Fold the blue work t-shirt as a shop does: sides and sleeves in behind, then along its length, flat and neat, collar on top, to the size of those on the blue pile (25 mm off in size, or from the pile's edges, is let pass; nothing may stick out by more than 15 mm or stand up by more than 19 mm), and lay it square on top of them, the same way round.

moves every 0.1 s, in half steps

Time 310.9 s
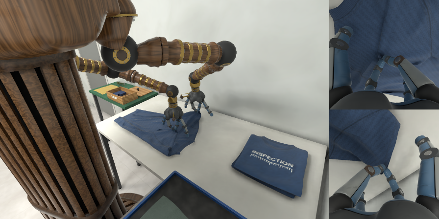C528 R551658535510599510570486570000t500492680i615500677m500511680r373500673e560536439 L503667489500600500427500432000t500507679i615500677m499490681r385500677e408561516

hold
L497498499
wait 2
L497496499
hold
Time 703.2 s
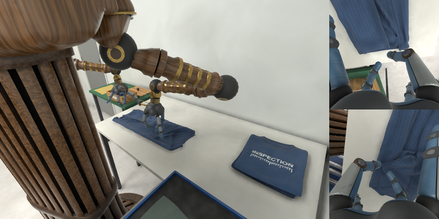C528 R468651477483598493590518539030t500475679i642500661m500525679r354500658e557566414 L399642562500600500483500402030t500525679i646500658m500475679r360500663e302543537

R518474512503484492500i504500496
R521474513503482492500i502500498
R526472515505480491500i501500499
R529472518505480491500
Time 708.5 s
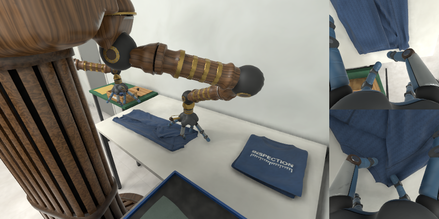C528 R523670475497600508559496581060t500463678i645500658m500543678r354500658e564551385 L399643561500600500483500402030t500525679i645500658m500475679r360500663e302543537

Rt500517492i492500506m500473489r508500507
Rt500513494i492500506m500479491r508500507
Rt500489504i505500496m500510505r496500496
Ri507500495
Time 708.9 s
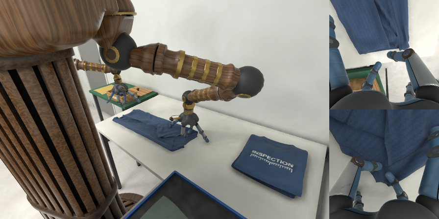C528 R524670475497600508560496580025t500476673i638500664m500521670r361500664e563552385 L399643561500600500483500402030t500525679i645500658m500475679r360500663e302543537

R497494499t500492506i508500494m500511508
R497486499t500502500i502500498m500498500r497500498
R497478499t500514494i495500504m500482492r505500504
R498472501t500521489i492500506m500470484r508500506e507480506
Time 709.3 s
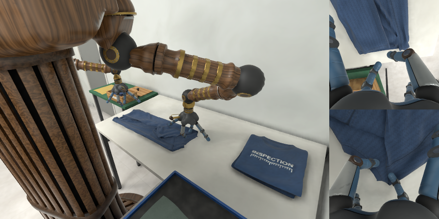C528 R524667475497600508560496580039t500470677i644500659m500529676r355500659e564550384 L399643561500600500483500402030t500525679i645500658m500475679r360500663e302543537

R498470501t500517492i492500506m500476488r508500506e506478510
R497466499t500490506i505500496m500513507r495500496
R496462500t500485510m500522513r493500495
R493460505t500486508r493500494
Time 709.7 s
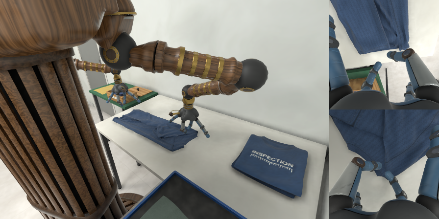C528 R524660475497600508560496580030t500473677i644500660m500523675r356500660e565545384 L399643561500600500483500402030t500525679i646500658m500475679r360500663e302543537

R490464508498498501500
R492478506
Rt500499500r496500496
Rr495500496
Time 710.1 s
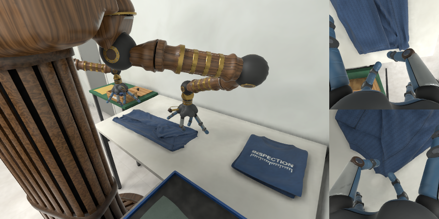C528 R522655477497600507559496581042t500469679i646500658m500531679r359500662e566543385 L399643562500600500483500402030t500525679i645500658m500475679r360500663e302543537

R499500498
R494494502t500507500m500494500 L497500497502502499500
R489488509498500501500t500512500m500489500 L496500495504502498500
R484486513496500502500t500504498i499500500m500495498r501500500 L495502493506504500500
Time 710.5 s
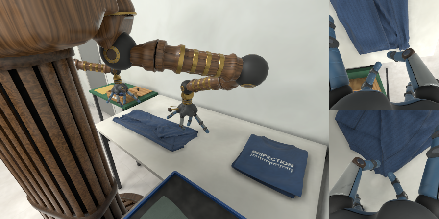C528 R522654478496600506559497581033t500474680i646500658m500527679r354500657e566543387 L399643561500600501482501402030t500525679i646500658m500475679r360500663e301543536

R481486517496500502500t500511494i496500503m500484492r503500503 L492504492508506499500
R478482520496500502500t500504500i500500499m500496500r500500499 L492504492508506499500
R477480523496500502500t500505499i501500500m500494498r500500501 L494504492510508498500
R474480526494502502500t500508496i497500503m500488494r504500503 L494506490509508496500
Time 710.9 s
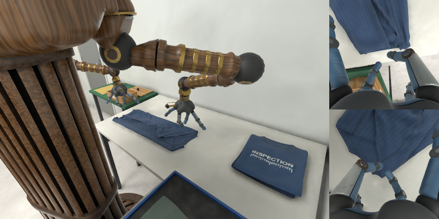C528 R518652481495600504559500581016t500482677i644500659m500517676r355500659e566542394 L398644560501600506478506403030t500525679i646500658m500475679r360500663e299543536

R471480529494502502500t500499501i501500499m500501502r498500498 L492508490509508496500
R467480531494500502500t500503499i498500501m500497499r500500499e498498557 L492508490510508498500
R466480532494500502500t500494504i503500497m500509506r496500497e497498560 L494510490512508497500
R465482534493502503500t500501500i501500500m500498500r499500499e494502563 L493510488511510495500
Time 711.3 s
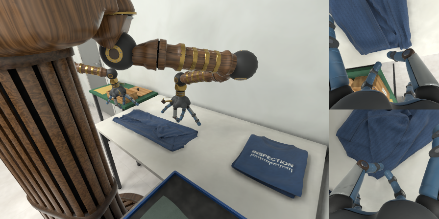C528 R512647488493600500560504580010t500484676i643500659m500514676r357500659e566542405 L397646559504599514472514405030t500525679i646500658m500475679r360500663e296544534

R462482538493502505500t500507496i497500503m500489494r506500505e491502567 L491510489511510495500
R459482541493500505500t500501500i501500500m500499500r501500501e488502570 L494510490511510495500
R455486543493500503500t500496502m500506503r495500496 L494512490511510495500
R451488544493500503500t500493504r495500495 L494512492511510495500
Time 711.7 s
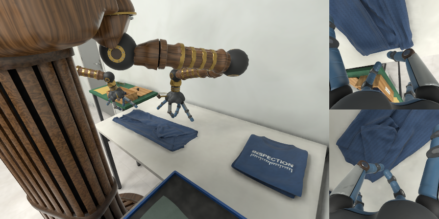C528 R502644498490599493560512579008t500485677i645500659m500513676r359500662e564543419 L396649557509597522464524410030t500525679i646500658m500475679r360500663e292546531

R452490546493502505500r495500496 L495514493509508496500
R449492549492502506500t500499501r496500496 L497514493509508496500
R444496554492500506500r495500496 L497514493511510495500e490510491
R440498558491500504500r495500496e461512588 L497514493511510495500e488508492
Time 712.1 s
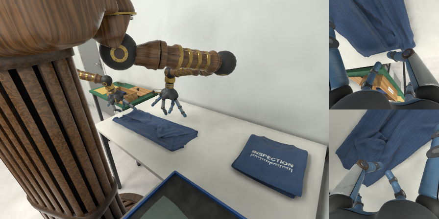C528 R493642508486598488560518578018t500481679i646500658m500518679r357500661e558546435 L396651556513595528460531414030t500525679i646500658m500475679r360500663e289548529

R432500561492502506500e453514591 L499516492510510494500e488514488
R427502563492502506500r499500499e447516591 L500516494510510494500
R424502567492502506500r499500499 L499516492511510495500
R422504567492502506500 L499516492508508494500
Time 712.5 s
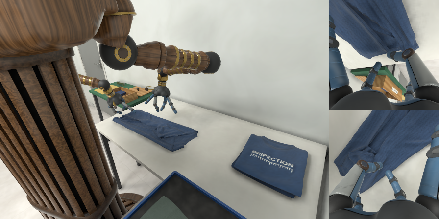C528 R476643524481596479560528575018t500481679i646500658m500519679r355500659e547549455 L396656555520592535454540421030t500525679i646500658m500475679r360500663e286551526

R420506568492502506500 L500518494508508494500
R419508566492502506500e421516585 L500516496507506495500
R422506563492502506500e418512580 L500516494504504498500
R427508559493500505500e418514569 L500516496502502499500
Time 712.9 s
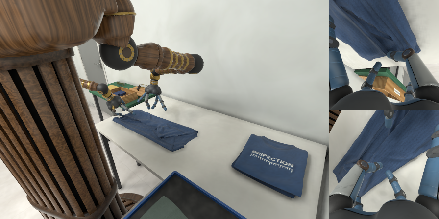C528 R458644539477593472560537571018t500481679i646500658m500519679r355500659e531553474 L396660554524589538452545425030t500525679i646500658m500475679r360500663e284555523

R431510553496500506500e421516559 L501516497
R438510548498500505500e424514551 L501516497
R444512543499500503500e426512546 L501514497
R446516538499502503500e428512541 L501512497
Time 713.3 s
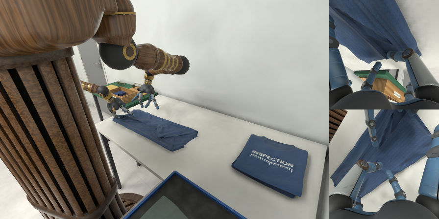C528 R444647550474591467558542570018t500481679i646500658m500519679r355500659e514556486 L396663554525589538452545425030t500525679i646500658m500475679r360500663e284558523

R446520536499502503500 L501512497
R448522532499500503500 L501510497
R451526529 L501510497
R459528526501500502500 L501508497
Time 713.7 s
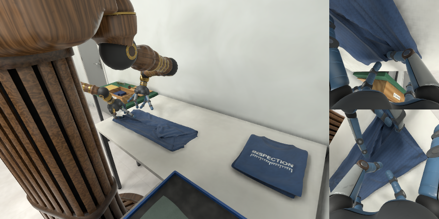C528 R433651557472590465558545568018t500481679i646500658m500519679r355500659e498559493 L396666554524589538452545425030t500525679i646500658m500475679r360500663e284560522

R465528521 L501508497
R474524515
R483522507503500501500
R491520504
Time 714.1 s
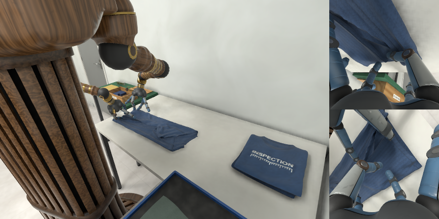C528 R425658562471589465557546568018t500481679i646500658m500519679r355500659e487562496 L396667554525589538452545425029t500524678i646500658m500475679r360500663e285560522

R494518502 L503500497t500501501
R496518500
R497516499
R497514499 Lt500502501
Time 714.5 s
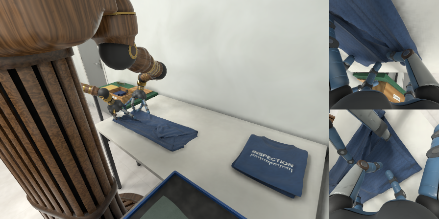C528 R424663563471589465557545568018t500481679i646500658m500519679r355500659e483564496 L396668554524589538452545425029t500523678i646500658m500475679r360500663e285561522

R497514499e473500507
R499514498
R501510497 Lt500503501
R501510497
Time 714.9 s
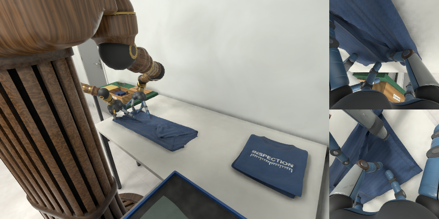C528 R424666563471589465557545568018t500481679i646500658m500519679r355500659e480564497 L396668554525589538452545425029t500524678i646500658m500475679r360500663e285561522

R499508498
R498504496 Lt500503502
R500500496
hold
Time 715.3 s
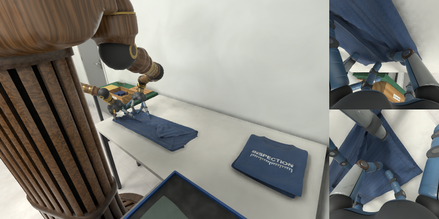C528 R423667563471589465557545569018t500481679i646500658m500518678r355500659e479565497 L396668554525589538452545425029t500524679i646500658m500475679r360500663e285561522

hold
Rm500501501 Lt500504501
hold
hold
R502498495 Lt500504502
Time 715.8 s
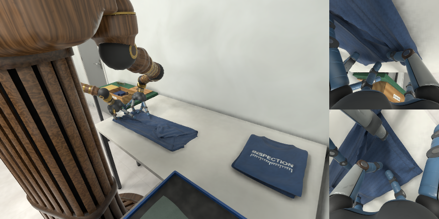C528 R423667563471589465557545569018t500481679i646500658m500518679r355500659e479565497 L396667554524589538452545425030t500524678i646500658m500475679r360500663e285561522

hold
hold
hold
R504498498
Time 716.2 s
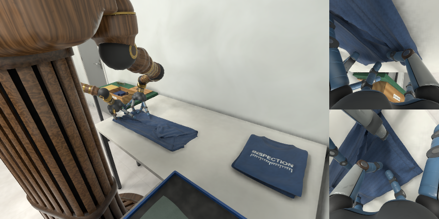C528 R424667563471589465557545569018t500481679i646500658m500518679r355500659e479565496 L396667554525589538452545425030t500524679i646500658m500475679r360500663e285561522

R508498503
R509498507
R510498509 Lt500504502
R513498510m501502501
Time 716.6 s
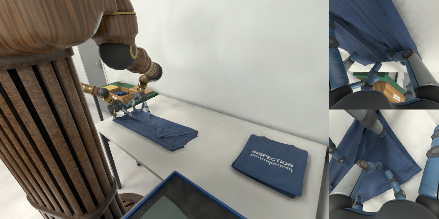C528 R426667566471589465557545568017t500481679i646500658m500518679r355500659e477565497 L396667554524589538452545425030t500524679i646500658m500475679r360500663e285561522

R515498509
R513498510
R514498512
R513496510 Lt500505502
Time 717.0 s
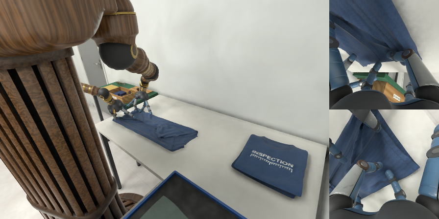C528 R428668569471589465557545568018t500481679i646500658m501519679r355500659e471564498 L396667554524589538452545425030t500524679i646500658m500475679r360500663e285561522

R512496508m500501500
R509496505m499500500
R507496501
hold
